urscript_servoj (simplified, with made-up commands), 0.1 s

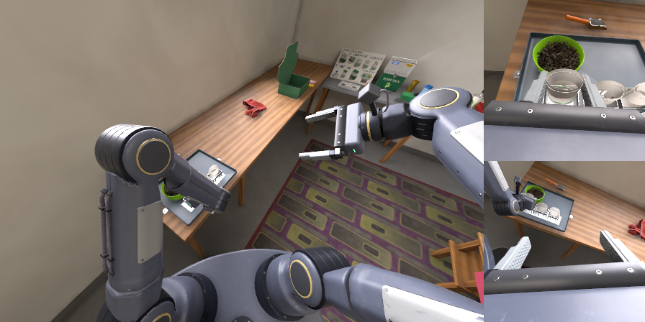R joints 0 -23 -13 106 27 70 84, 348 -230 434, 53 61 -59, 84 -43 33, 110. L joints -36 50 -4 123 86 -69 157, 447 164 106, 61 58 -54, 68 -73 0, 51. Torso joints 486. Base. Camera 48 10 719, 64 -12 -76, -17 -98 2
right: servoj([0.0084, -0.4056, -0.2349, 1.8537, 0.4643, 1.2208, 1.4637])
right: rq_move(0)
left: servoj([-0.6365, 0.8749, -0.0752, 2.1480, 1.5035, -1.2017, 2.7452])
left: rq_move(137)
set_torso([0.486])
set_base([0.000, 0.000, 0.0000])

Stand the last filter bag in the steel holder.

left: servoj([-0.6220, 0.9351, -0.0832, 2.1437, 1.4634, -1.1921, 2.8053])
left: rq_move(139)
